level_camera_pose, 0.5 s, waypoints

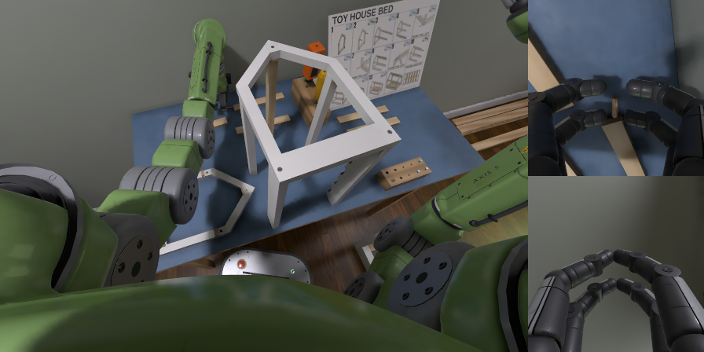R 274 59 341, -47 -50 73, 27 -87 -42, 0, tips 19 -9 146, 18 4 146, -18 7 146, -18 -6 146. L -164 607 602, -5 100 1, 3 -1 100, 17, tips 18 17 131, 18 -17 130, -18 -17 131, -18 17 131. Base. Camera 630, 0 90 44, 100 0 0
R568515335453450573527413458000t500500500i500500500m500500500r500500500 L459652401495600501503499600017t500500500i500500500m500500500r500500500 B500500500

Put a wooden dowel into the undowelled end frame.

Rt500503499i500497498m500497499r500504498 L459657400495600500503500600017
